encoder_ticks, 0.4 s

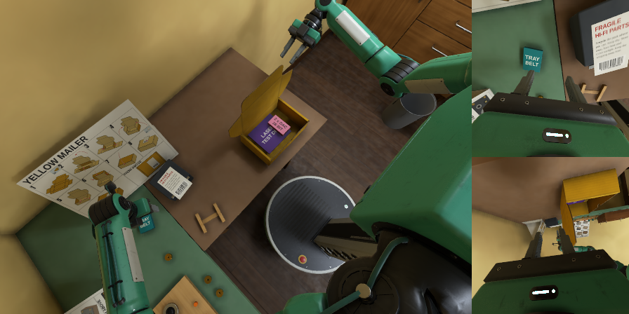R joints 21 24 1 78 82 -100 96, 587 -275 977, 0 86 -51, -100 0 0, 36. L joints 37 63 -52 85 69 -76 -4, 550 510 920, 1 -1 -100, -36 -93 0, 66. Torso joints 811. Base. Camera 267 288 1694, 24 -18 -95, -72 -70 -6
2286,2315,2061,2939,2981,905,3143,36,2467,2764,1451,3020,2837,1180,2004,66,811,0,0,2048

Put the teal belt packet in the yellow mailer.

2286,2316,2061,2940,2981,905,3143,36,2489,2753,1463,2909,2854,1186,1881,66,811,0,0,2048
